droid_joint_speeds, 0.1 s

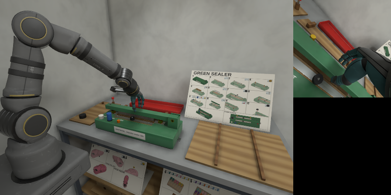R joints -2 12 -30 119 60 24 -74, 482 -136 124, 4 0 -100, 100 -2 4, 44, tips 13 11 105, 20 68 106, 5 68 106. Torso joints 557. Base. Camera -125 -499 437, 84 43 -34, 44 -90 -3

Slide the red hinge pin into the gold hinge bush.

[0.00, 0.00, 0.00, 0.00, -0.01, 0.00, 0.01, 0.46, 0.000, 0.000, 0.000, 0.000, 0.000, 0.000, 0.000, 0.000, 0.000, 0.000, 0.000, 0.000, 0.00]
